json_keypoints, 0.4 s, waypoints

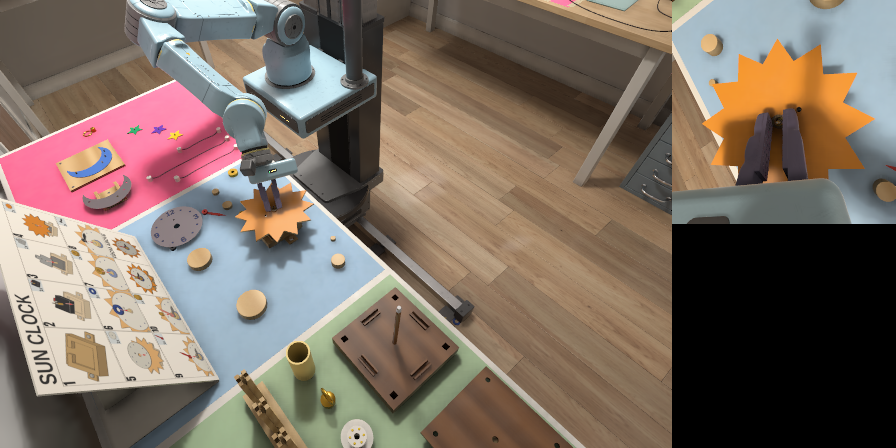R 462 488 872, 28 64 -71, 91 -41 0, 12. Base. Camera 693 1044 1525, -36 -50 -79, -76 65 -6
{"arm": {"points": [428.1, 411.1, 957.6, 447.3, 495.0, 872.5, 476.9, 481.9, 872.4]}, "base": [0.0, 0.0, 0.000]}

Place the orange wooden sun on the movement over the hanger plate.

{"arm": {"points": [427.7, 411.0, 952.9, 452.5, 492.4, 867.8, 470.8, 484.3, 867.7]}}
